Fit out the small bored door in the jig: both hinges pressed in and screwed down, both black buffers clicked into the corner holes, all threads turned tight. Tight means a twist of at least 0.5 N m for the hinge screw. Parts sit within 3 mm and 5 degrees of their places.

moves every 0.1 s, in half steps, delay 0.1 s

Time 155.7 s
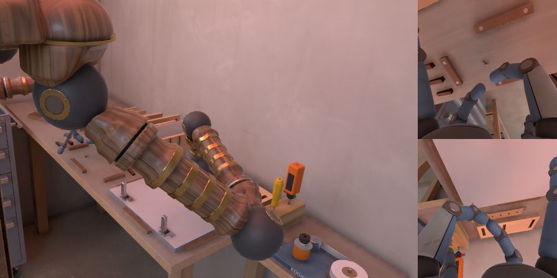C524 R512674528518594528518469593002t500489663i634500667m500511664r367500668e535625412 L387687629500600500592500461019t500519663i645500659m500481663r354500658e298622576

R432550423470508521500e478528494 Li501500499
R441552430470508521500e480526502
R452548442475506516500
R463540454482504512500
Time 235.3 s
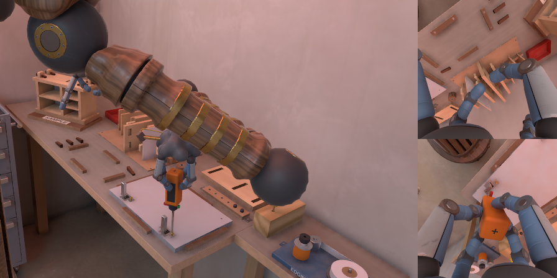C524 R490653504499600502575499566030t500478675i533491678m520527677r484513674e541589412 L395633633508595530417490554019t500519663i646500658m500481663r355500659e303508600

hold
hold
hold
R502512495t501537473i439512449m476443450r545483457
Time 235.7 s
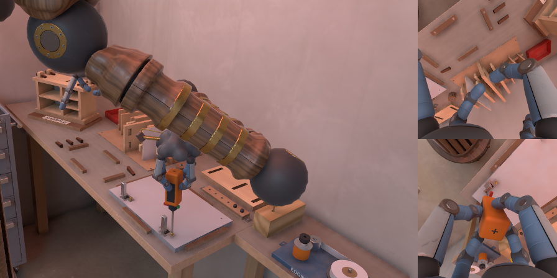C524 R489654504499600502575499566030t500477675i533491678m519527677r484513674e540589412 L395633633508595530417490554019t500519663i646500658m500481663r355500659e303508600

hold
Ri439509450m481443451r546487455
hold
R502514495
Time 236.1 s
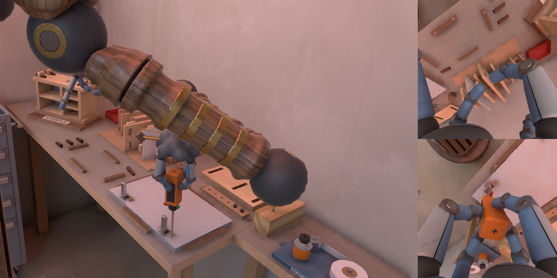C524 R489654504500600502575499566030t500478675i533491678m520527677r484513674e540589412 L395633633508595530417490554019t500519663i646500658m500481663r355500659e303508600

hold
hold
hold
R502514495
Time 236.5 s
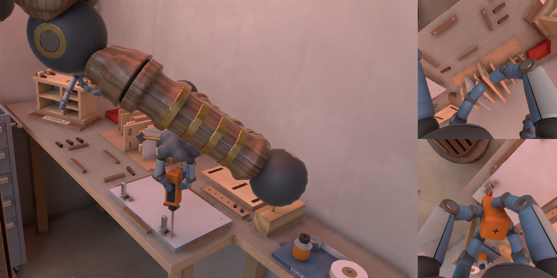C524 R489654504499600501575500566029t500478675i533490678m523527676r486515673e540590412 L395633633508595530417490554019t500519663i646500658m500481663r355500659e303508600

hold
hold
R502512495r541483459
Rt500533475i439513450m472444452r540481460
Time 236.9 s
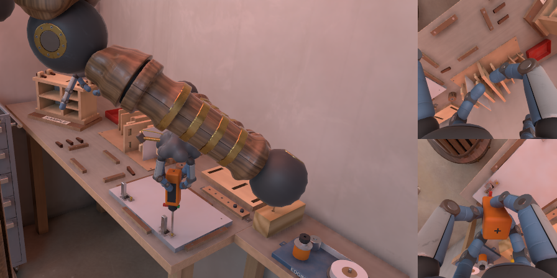C524 R489655504499600501575500566027t500480674i533487678m528527675r490518671e540590412 L395633633508595530417490554019t500519663i646500658m500481663r355500659e303508600

hold
hold
R502510495i439515450m470444452r539480461
hold
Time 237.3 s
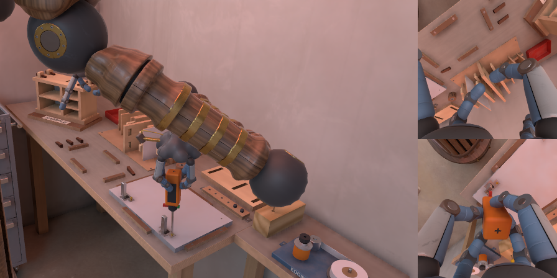C524 R489655504499600501575500566027t500481673i533487678m528527675r490518671e540590412 L395633633508595530417490554019t500519663i646500658m500481663r355500659e303508600

hold
R503510496
R503510496i439516449r539479461
hold
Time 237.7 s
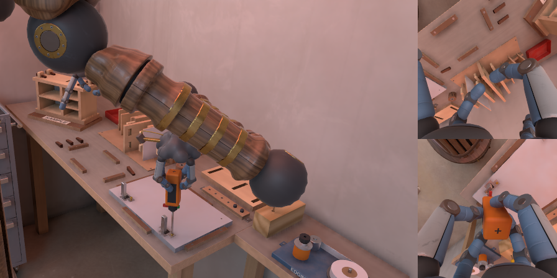C524 R490655504499600501575500566027t500481673i533487678m528527675r490518671e540590412 L395633633508595530417490554019t500519663i646500658m500481663r355500659e303508600

R500510496
R500510496
Rt501533476i439517449m469444451r539478461
R502510495
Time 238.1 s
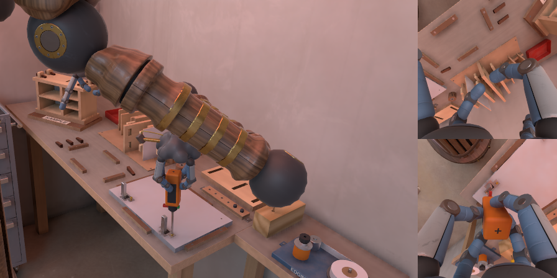C524 R489655504499600501575500566027t500481673i533487678m528527675r490518671e540590412 L395633633508595530417490554019t500519663i646500658m500481663r355500659e303508600

hold
hold
hold
Rt501533476i439518448m468443451r539477461
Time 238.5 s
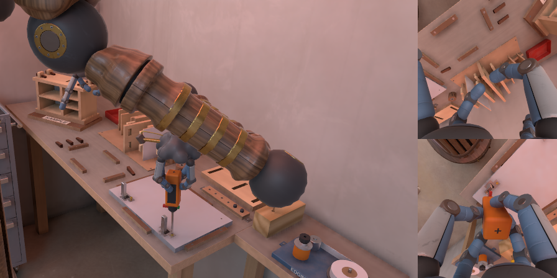C524 R489655504499600501575500566027t500481673i533487678m528527675r490518671e540590412 L395633633508595530417490554019t500519663i646500658m500481663r355500659e303508600

hold
hold
R500510496
R502512495
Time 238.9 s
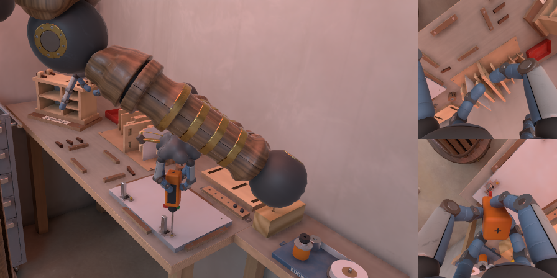C524 R489656504499600501575500566027t500481673i533487678m528527675r490518671e540590412 L395633633508595530417490554019t500519663i646500658m500481663r355500659e303508600

Rt501533476i438519448m467443451r539476462
Rt501533476
Rt501532476i439520447m466443450
Rt501533476
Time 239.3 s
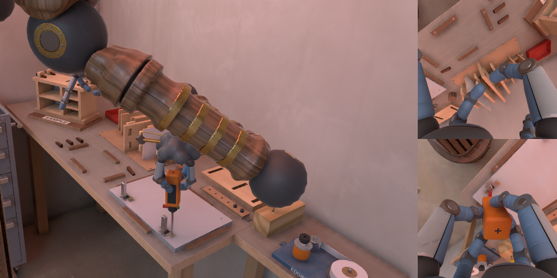C524 R489656504499600501574500567026t500481673i533487678m528527675r490519671e540590411 L395633633508595530417490554019t500519663i646500658m500481663r355500659e303508600

Rt502533476r538475461
Rt502533476i438521447m465443450
R503508496500498496500t501518489i459512476m480458473r525488480
R501502497499482498500t500499500i499500500m500499500r501500500e512480514
R501498497500468500500i500500501m500501500r499500500
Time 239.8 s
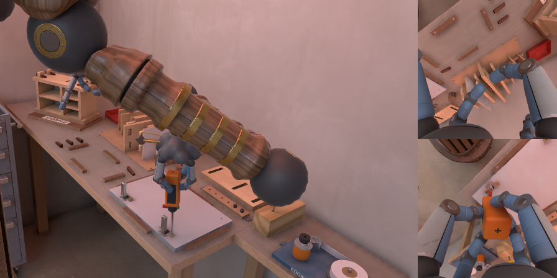C524 R489656504499600501570500571027t500480674i534487678m528527675r489518671e540589412 L395633633508595530417490554019t500519663i646500658m500481663r355500659e303508600

R502498499501456497500t500500499i500500499m500501500r499501500
R502496499500448496500t500499499i499500499m500501499r499500499
R500494500501444497500t500498500i500500499m500501499r498500499
R500494500500446500500t500491502i503505499m492506500r486493503
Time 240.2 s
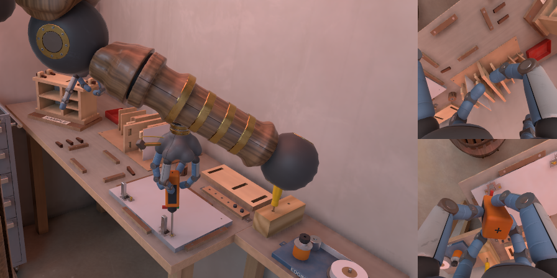C524 R490655504499600500541500591034t500477674i537486679m528530676r487519672e544582415 L395633633508595530417490554019t500519663i646500658m500481663r355500659e303508600

R502496499500450500500t500488504i503509500m483507502r477491505e518458520
R501498497499458498500i502512500m481504503r481488506
R502498499500470500500t500496502i500508500m488501502r489489504
R502498499500482500500t500499501i498504500m489499501r497492502
